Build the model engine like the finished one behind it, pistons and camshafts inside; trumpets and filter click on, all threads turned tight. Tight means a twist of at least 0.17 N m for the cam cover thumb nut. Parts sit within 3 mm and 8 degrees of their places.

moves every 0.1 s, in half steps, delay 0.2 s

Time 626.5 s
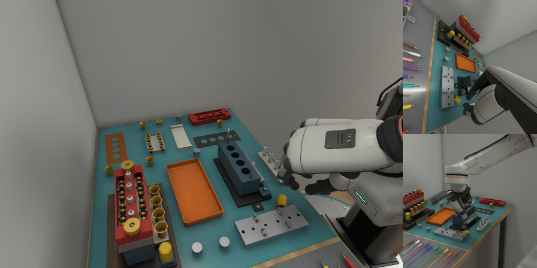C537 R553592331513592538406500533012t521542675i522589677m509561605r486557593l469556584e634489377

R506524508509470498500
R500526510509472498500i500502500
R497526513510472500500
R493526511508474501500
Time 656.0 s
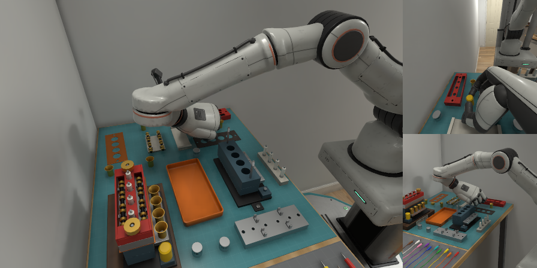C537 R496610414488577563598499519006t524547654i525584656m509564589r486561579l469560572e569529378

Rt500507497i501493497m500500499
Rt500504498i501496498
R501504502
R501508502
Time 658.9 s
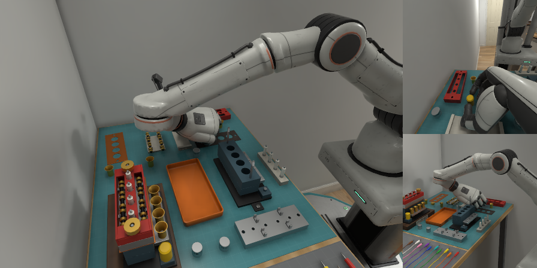C537 R496612414488577562598500519016t524540655i525593657m509562605r486558591l469557581e568530378

R504458505462490492500r500499502
R502472506446486487500l500499502
R499484506443486484500l501499501
R500496503450488484500l501499501
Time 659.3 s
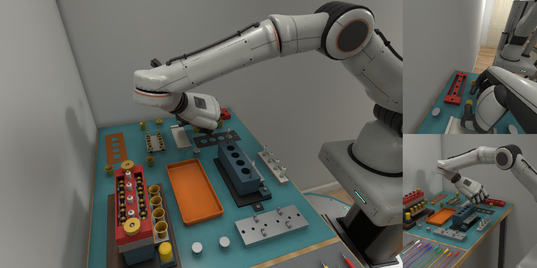C537 R497606413490591539597500526016t524540655i525593657m509562605r486557594l469556583e572523383

R503500500472494492500
R503500500
hold
hold
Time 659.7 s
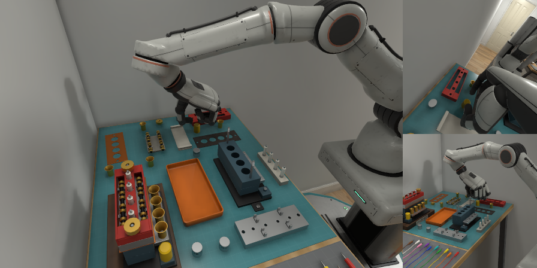C537 R497606412495599516595500531016t524540655i525593657m509562605r486557594l470555584e572523388

hold
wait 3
R500514500
R499528498500498500500
R500522500
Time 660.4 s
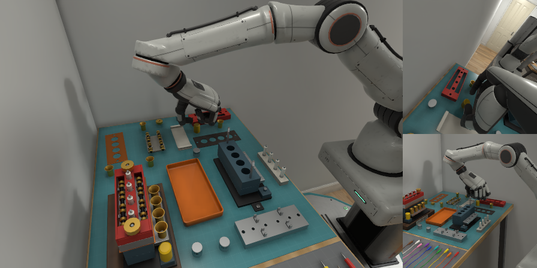C537 R497606412495598517595500531016t524540655i525593657m509562605r486557594l470555584e572524388

R502504499500500500500
R503496500
hold
Rt501503500i500497500
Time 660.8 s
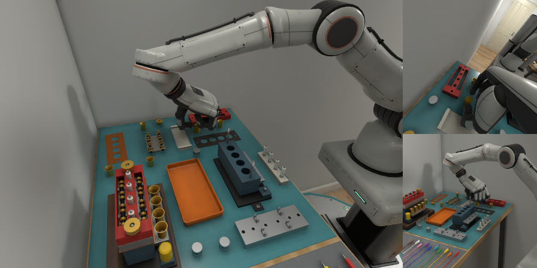C537 R497610412495598517595499531016t524540655i525593657m509562605r486557594l470555584e571524387

Rt500505500i500495500
Rt500504500i500495500
Rt500503500i501495500
Ri501495500
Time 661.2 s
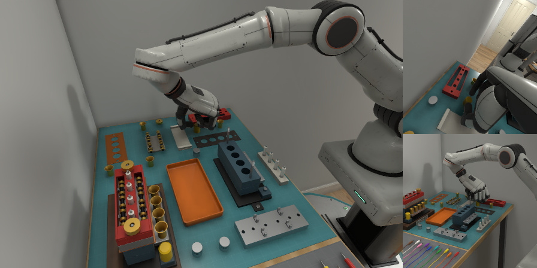C537 R497610412495598517595499532010t524545655i525589657m509562605r486557594l470555584e571524387

Rt500502500i500495500
Rt500503500i500495500
Rt500503500i501495500
Rt500500499i500499499
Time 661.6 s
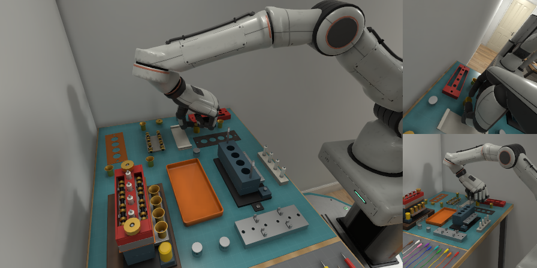C537 R497610412495598517595499532005t524547655i525583657m509562605r486557594l470555584e571524387

Rt500502498i500497497m500500499r500501498l500500499
Rt501505497i501495497m500500495r500500496l501500496
Rt501506498r500500496l501501496
R503496500t501507498i501494498m500500495r500500496l501501496
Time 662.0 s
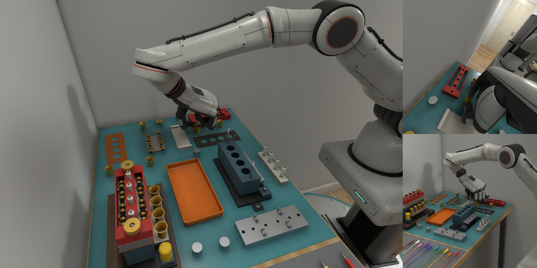C537 R497610412495598517595499532005t524546654i526582656m509562603r486557592l470555583e571524387

R510476502500496500500t501506498i501495498m500500496r500500496l501501496
R521450501500492500500t500504499i500497499m500500496r500500496
R542426491500482500500t500503499m500500496r500501496l500501497
R560420479500470500500t500504498i500496498m500501496r499501497
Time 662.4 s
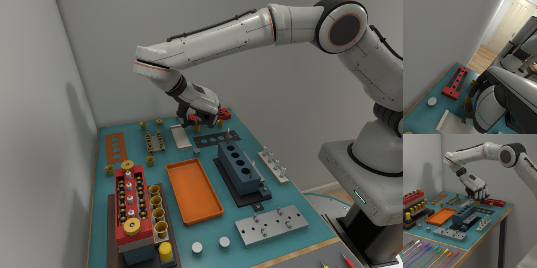C537 R499605412495598516594499534004t525547655i526583657m509562597r486557587l470557578e574520387

R574420460500460500500m500501497r499501497l500501498
R579432445502456499500t501505498i501495498m500501497r499501497l500501498
R578448431502452496500t501506498m500501497l500501498
R578462421500448497500t501506497i501494497r500502498l500501498
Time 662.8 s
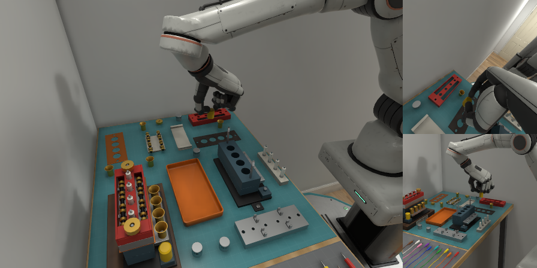C537 R513588404489598514580501560005t524547655i525582657m509563592r486558583l469558575e596501383

R575474415500444497500r500502498
R573480412502444499500m500500499r500502498
R569490407500444497500r500502498
R565500403499444498500
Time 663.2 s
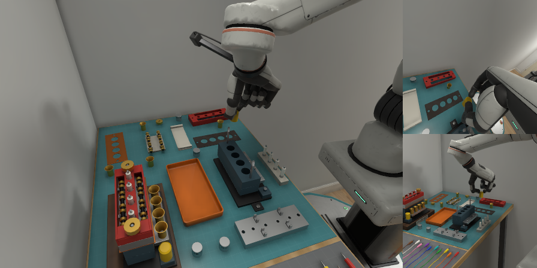C537 R527582388485598510553500585005t525547655i525582657m510564590r486560581l469559573e615493381

R557512402499448498500
R550522403497450497500
R536534406497456497500
R524544413497464500500
